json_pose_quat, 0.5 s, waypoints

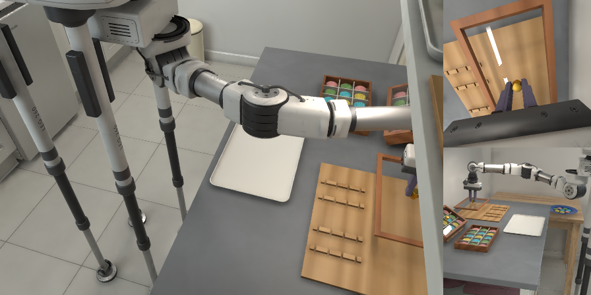R 900 -117 97, 1 0 -100, 100 -1 1, 19. Base. Camera 646 -758 758, -24 68 -69, 95 31 -2
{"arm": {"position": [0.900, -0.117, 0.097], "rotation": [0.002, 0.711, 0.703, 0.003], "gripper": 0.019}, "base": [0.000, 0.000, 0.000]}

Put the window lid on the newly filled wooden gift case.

{"arm": {"position": [0.856, -0.012, 0.134], "rotation": [-0.001, 0.709, 0.706, 0.004], "gripper": 0.000}}
